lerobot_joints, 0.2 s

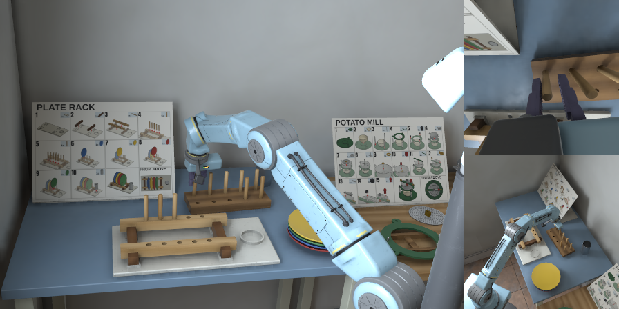R joints 10 54 -12 57 -11 66 -7, 743 -198 924, 21 -13 -97, -51 -86 0, 24. Torso joints 467. Camera -153 886 1638, 52 -75 -40, -80 -59 6
{"j1.pos": 9.8, "j2.pos": 53.9, "j3.pos": -12.2, "j4.pos": 57.1, "j5.pos": -10.6, "j6.pos": 65.9, "j7.pos": -6.6, "grip.pos": 33, "t1.pos": 466.6}

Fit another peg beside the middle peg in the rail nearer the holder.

{"j1.pos": 9.8, "j2.pos": 53.8, "j3.pos": -12.2, "j4.pos": 57.1, "j5.pos": -10.6, "j6.pos": 65.9, "j7.pos": -6.5, "grip.pos": 33, "t1.pos": 466.6}
